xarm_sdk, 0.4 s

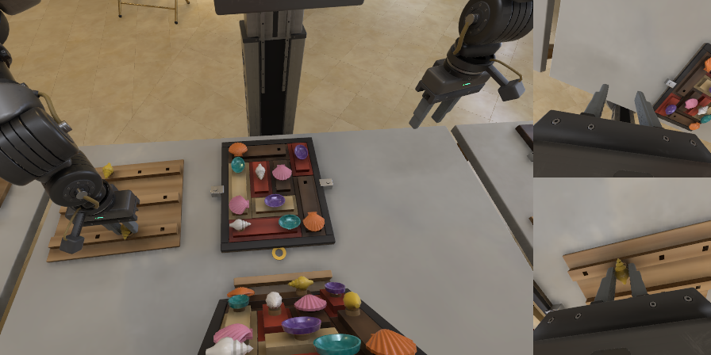R 513 -433 827, 0 0 -100, -3 -100 0, 23. L 430 240 980, 0 0 -100, 17 -99 0, 47. Camera 790 -165 1393, -54 9 -84, 15 99 1
right.set_servo_cartesian([512.9, -433.3, 826.7, 179.8, -0.2, -1.6])
right.set_gripper_position(178)
left.set_servo_cartesian([429.9, 239.8, 980.5, 179.9, 0.0, 9.9])
left.set_gripper_position(366)

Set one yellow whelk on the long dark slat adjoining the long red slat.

right.set_servo_cartesian([508.4, -400.5, 872.2, 180.2, 0.1, 13.5])
right.set_gripper_position(147)
left.set_servo_cartesian([429.7, 239.9, 980.6, 179.9, 0.0, 9.9])
